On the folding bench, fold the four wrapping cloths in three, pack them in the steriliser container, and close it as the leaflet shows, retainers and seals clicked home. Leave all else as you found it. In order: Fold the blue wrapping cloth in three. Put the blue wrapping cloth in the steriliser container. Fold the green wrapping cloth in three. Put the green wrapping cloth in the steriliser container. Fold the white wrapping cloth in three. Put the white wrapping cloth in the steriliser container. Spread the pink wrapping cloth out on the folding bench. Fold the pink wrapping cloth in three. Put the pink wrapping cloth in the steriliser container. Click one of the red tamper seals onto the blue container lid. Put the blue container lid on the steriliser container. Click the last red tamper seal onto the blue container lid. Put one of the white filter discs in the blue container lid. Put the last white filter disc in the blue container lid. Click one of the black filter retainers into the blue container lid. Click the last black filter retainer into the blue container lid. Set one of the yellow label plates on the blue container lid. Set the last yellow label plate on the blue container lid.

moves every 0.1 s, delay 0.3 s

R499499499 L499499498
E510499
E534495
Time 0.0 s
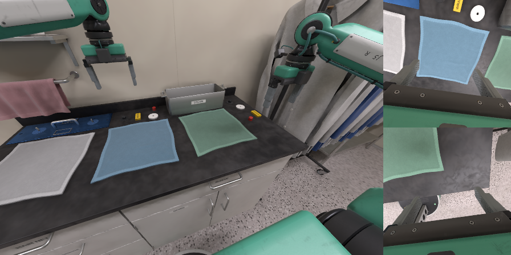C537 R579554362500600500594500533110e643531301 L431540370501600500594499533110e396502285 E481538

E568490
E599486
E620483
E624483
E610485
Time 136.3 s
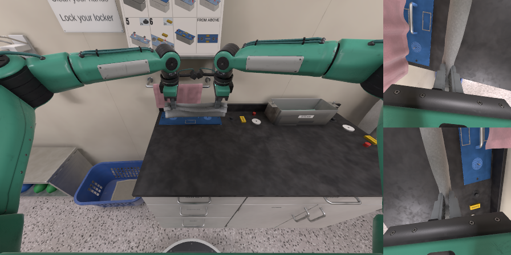C541 R528580382500598520500480598009e605517318 L478579382499598520500520402008e399527324 E500541

hold
hold
hold
hold
hold
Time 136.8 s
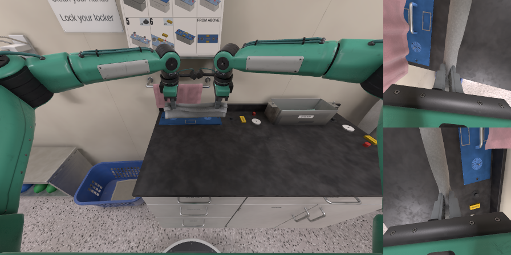C541 R528580382500598520500480598009e605517318 L478579382499598520500520402008e399527324 E500541

hold
hold
hold
hold
hold
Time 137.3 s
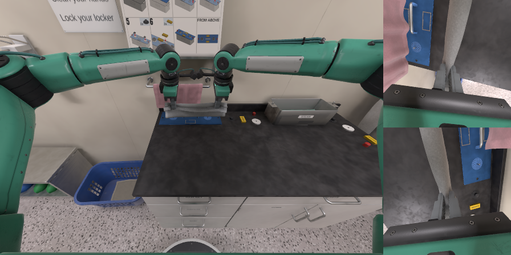C541 R528580382500598520500480598009e605517318 L478579382499598520500520402008e399527324 E500541

hold
hold
hold
hold
hold
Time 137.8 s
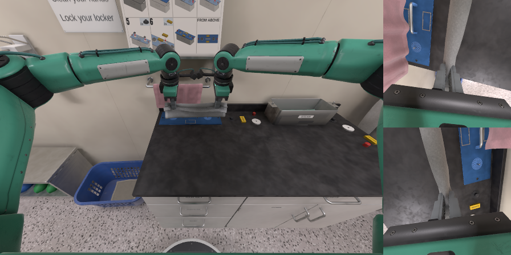C541 R528580382500598520500480598009e605517318 L478579382499598520500520402008e399527324 E500541

hold
B500496500
B500490500
B500483500
B500476500
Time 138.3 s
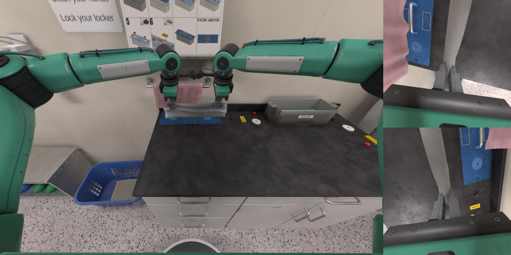C541 R528580382500598520500480598009e605517318 L478579382500598520500520402008e399527324 E500541

B500470500
B499464501
B499458501
B500452500
B500447500
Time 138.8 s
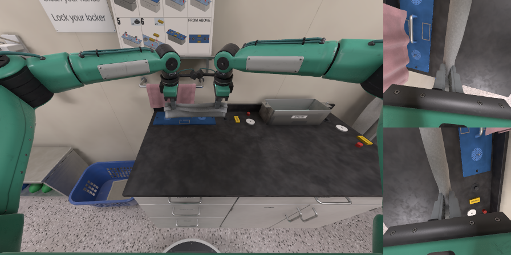C541 R528580382500598520500480598009e605517318 L478579382500598520500520402008e399527324 E500541

B499443500
B499439501
B500436500
B500432500
B499429500
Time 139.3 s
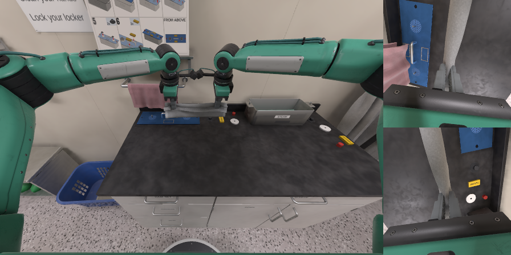C541 R528580382500598520500480598009e605517318 L478579382500598520500520402008e399527324 E500541

B499428501
B499428501
B500427500
B500428500
B499428500
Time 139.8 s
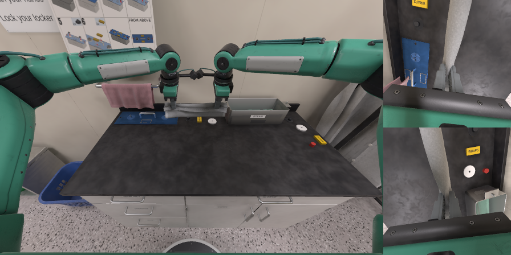C541 R528580382500598520500480598009e605517318 L478579382499598520500520402008e399527324 E500541

B499429501
B500430501
B500434500
B499438500
B499441500
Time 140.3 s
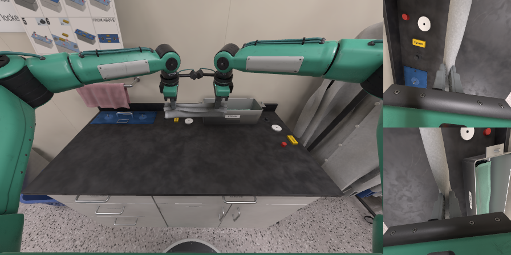C541 R528580382500598520500480598009e605517318 L478579382499598520500520402008e399527324 E500541

B499445501
B500449500
B500455500
B500461500
B499467501
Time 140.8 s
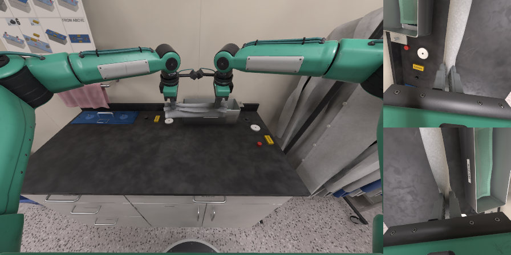C541 R528580382500598520500480598009e604517318 L478579382499598520500520402008e399527324 E500541

B500473500
R498498498 B500479500
B500486500
B500494500
hold
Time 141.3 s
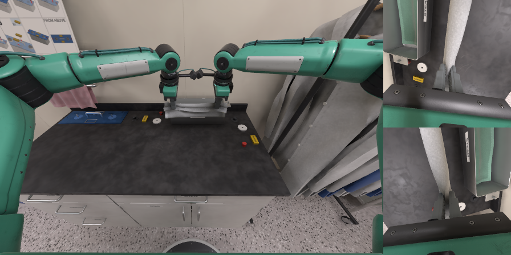C541 R528580382500598520500480598009e604517318 L478579382499598520500520402008e398527324 E500541

hold
hold
hold
hold
hold
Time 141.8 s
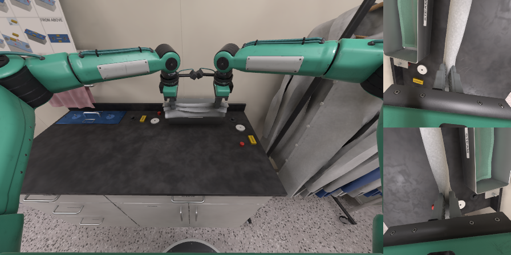C541 R528580382500598520500480598009e605517318 L478579382500598520500520402008e399527324 E500541

hold
R499499499
hold
hold
R501498513501500500500 L501498513501500500500
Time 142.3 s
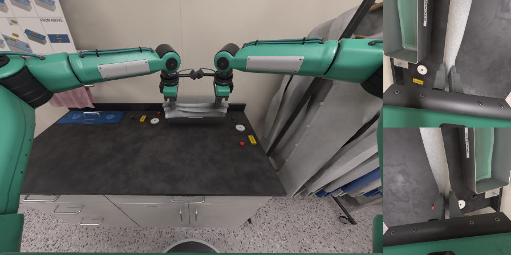C541 R528580382500598520500480598009e605517318 L478579382499598520500520402008e399527324 E500541

R502496528 L501496528
R502497535501500500500 L502496535501499500500
R502497536502500500500e481507512 L502496536502499500500
R502495534e480505511 L501496534503500500500
R501494532503500500500e480507511 L501495532
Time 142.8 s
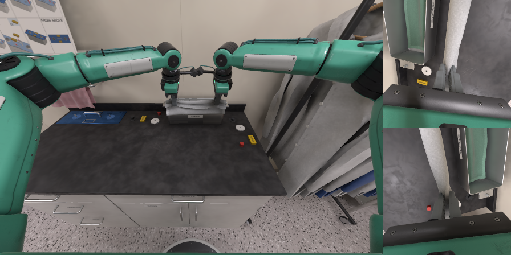C541 R528580392500598520500480598009e601519321 L479578392500598520500520402008e404529326 E500541

R501495533e478510512 L502495533502500500500
R502497534502500500500e476511512 L502496534503499500500
R502502532504500499500 L501501532504499500500
R501505529505500499500 L500505529505500500500
R500506527506500500500 L500507527506500500500
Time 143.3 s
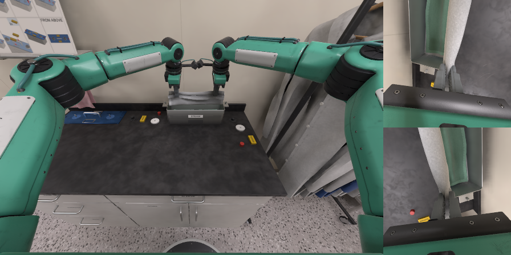C541 R529578411500597523501477597009e590523327 L480577411500597523500523403008e416531331 E500541

R500506526506500500500 L500506527506500500500e521509505
R501507527505499500500 L500507527506499500500e523509505
R501507526505500499500 L500507526505499500500e525511504
R500511520504500499500 L500511520504500500500
R500514513503500500500 L499514513503500500500
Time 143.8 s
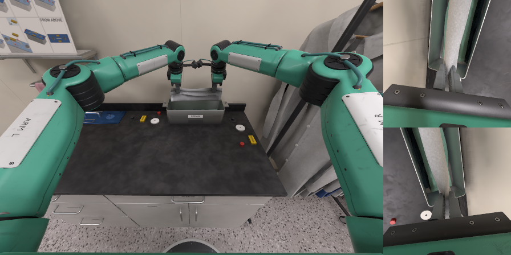C541 R529582427500595531500469595009e581529331 L480581427500595531500531405008e426535333 E500541

R501515510503500500500 L499516510503500500500
R500515510503500500500 L500515510503500500500
R500516510 L500516510
R501517510502500500500 L500516510502500500500
R501517507 L500517507
